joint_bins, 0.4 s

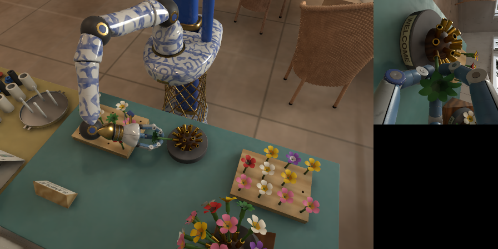R joints 23 72 32 73 19 77 -94, 506 147 98, -45 75 -48, 33 65 69, 8, tips 0 -10 145, 13 6 145, -10 5 145. Torso joints 565. Base. Camera 931 430 867, -55 -22 -81, -35 94 -1

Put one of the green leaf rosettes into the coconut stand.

128 130 128 126 127 129 127 17 127 126 129 141 131 134 117 129 132 128 128 128 128
